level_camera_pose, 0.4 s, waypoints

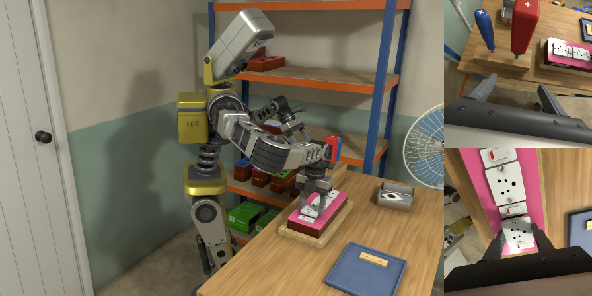R 297 632 1085, 0 100 0, 81 0 -58, 55. L 343 552 1466, 48 79 -39, -62 0 -78, 86. Base. Camera 715, 0 36 93, 100 1 0
R574658521500600500581500442055 L586638616548579461438500422086 B500500500

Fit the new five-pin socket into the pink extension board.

R574661521500600500581500442045
